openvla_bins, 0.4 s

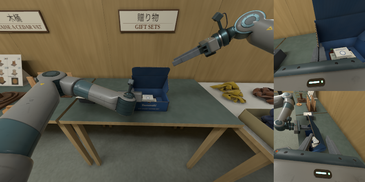R 209 -159 489, -74 31 60, 42 -49 77, 60. L -33 -7 616, 4 -25 97, 100 3 -3, 2. Base. Head 6 33. Camera 1292, 0 -84 -55

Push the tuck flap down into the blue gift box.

78 122 154 130 83 98 120 128 128 128 128 128 128 0 128 128 128 128 128
